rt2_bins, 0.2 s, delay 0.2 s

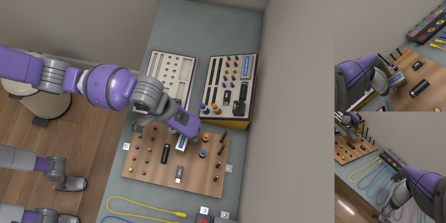R 362 -192 129, -10 0 -99, 99 0 -10, 96, tips 15 -12 123, 21 106 124, 4 106 125, -13 107 122. L 590 150 52, 2 1 -100, -96 29 -1, 14, tips 15 -26 124, 15 -66 125, 7 -44 68, -10 -40 60. Base. Camera 572 -119 914, -4 37 -93, 100 7 -2

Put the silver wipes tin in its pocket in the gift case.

0 128 128 128 128 128 128 0 128 128 128 128 128 128 128 128 128 128 128 128 127 166 134 128 122 132 255 128 128 128 128 128 128 128 128 127 128 128 127 128 128 128
